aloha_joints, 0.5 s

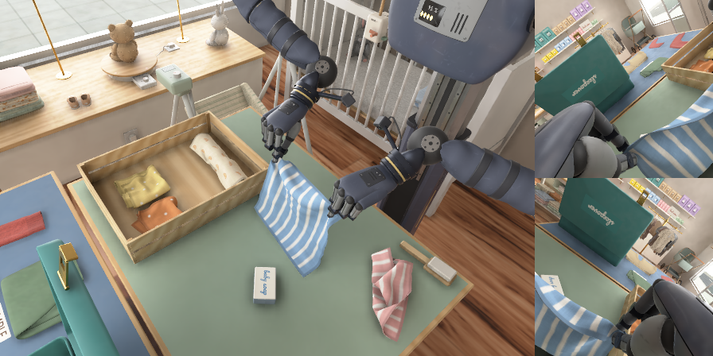R joints 72 45 -124 131 -10 -80 116, 422 -136 1001, 29 8 -95, 95 3 30, 0, tips 15 39 125, 16 52 126, 7 45 63, -10 43 56, -22 42 51. L joints 23 40 -66 125 -9 -64 66, 438 65 1000, 27 -14 -95, -92 25 -30, 0, tips 16 -40 125, 16 -53 126, 6 -45 63, -10 -43 56, -22 -42 51. Torso joints 878. Base. Camera 872 328 1604, -46 -51 -72, -76 65 3
[0.409, 0.696, -1.152, 2.186, -0.149, -1.118, 1.148, 0.00, 0.016, -0.040, 0.125, 0.016, -0.053, 0.126, 0.006, -0.045, 0.063, -0.010, -0.043, 0.056, -0.022, -0.042, 0.051, 1.252, 0.787, -2.172, 2.286, -0.171, -1.388, 2.028, 0.00, 0.015, 0.039, 0.125, 0.016, 0.052, 0.126, 0.007, 0.045, 0.063, -0.010, 0.043, 0.056, -0.022, 0.042, 0.051, 0.878, 0.000, 0.000, 0.000]

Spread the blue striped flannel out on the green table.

[0.225, 0.730, -1.215, 2.197, -0.473, -1.053, 1.283, 0.00, 0.017, -0.057, 0.118, 0.020, -0.036, 0.119, 0.006, -0.044, 0.063, -0.010, -0.043, 0.056, -0.022, -0.042, 0.051, 1.011, 0.762, -2.184, 2.272, -0.447, -1.537, 2.043, 0.00, 0.017, 0.056, 0.118, 0.020, 0.034, 0.118, 0.007, 0.044, 0.063, -0.010, 0.044, 0.056, -0.021, 0.042, 0.051, 0.878, 0.000, 0.000, 0.000]
